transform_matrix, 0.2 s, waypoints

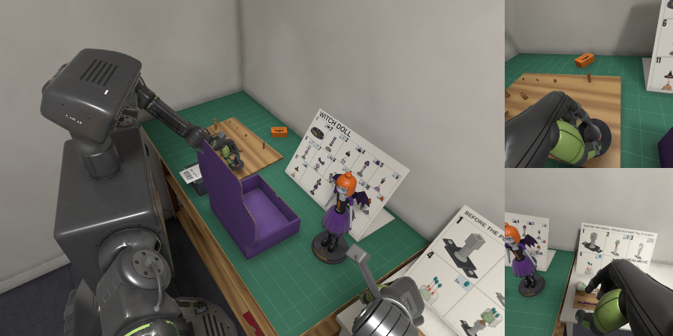R 463 -342 344, 1 48 -88, 100 0 1, 17, tips 15 24 124, 16 69 126, 6 43 75, -10 40 66, -21 39 60. L 408 430 63, 34 -32 -88, -68 -73 0, 13, tips 15 -27 124, 16 -66 125, 7 -45 63, -10 -42 57, -22 -42 52. Base. Camera 142 -552 954, 24 70 -68, 94 -33 -1
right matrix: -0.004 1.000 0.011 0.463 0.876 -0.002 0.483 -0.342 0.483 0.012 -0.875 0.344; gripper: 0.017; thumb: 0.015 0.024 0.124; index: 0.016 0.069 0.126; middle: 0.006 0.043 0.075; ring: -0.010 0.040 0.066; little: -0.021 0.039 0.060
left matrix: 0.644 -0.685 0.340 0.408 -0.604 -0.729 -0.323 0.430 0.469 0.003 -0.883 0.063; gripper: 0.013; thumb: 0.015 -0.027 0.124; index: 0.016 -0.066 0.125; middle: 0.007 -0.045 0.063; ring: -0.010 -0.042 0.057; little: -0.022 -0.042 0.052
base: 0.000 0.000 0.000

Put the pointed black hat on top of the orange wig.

right matrix: -0.003 1.000 0.011 0.463 0.876 -0.002 0.483 -0.342 0.483 0.011 -0.876 0.344; thumb: 0.015 0.025 0.125; index: 0.015 0.069 0.126; ring: -0.010 0.040 0.067
left matrix: 0.634 -0.698 0.333 0.412 -0.615 -0.716 -0.329 0.419 0.468 0.004 -0.884 0.091; gripper: 0.000; thumb: 0.016 -0.035 0.122; index: 0.016 -0.059 0.123; ring: -0.011 -0.043 0.056; little: -0.021 -0.042 0.051
